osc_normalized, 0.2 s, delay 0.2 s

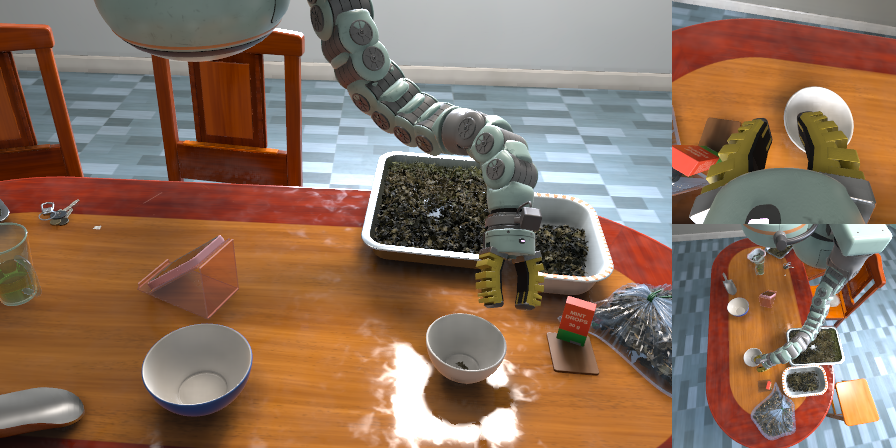R 531 -429 113, 0 -72 -69, -96 -19 20, 31. Camera 338 -1132 736, -6 81 -58, 100 8 0

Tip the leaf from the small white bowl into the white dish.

[-0.017, -0.083, -0.170, -0.001, 0.006, 0.000, 0.32]
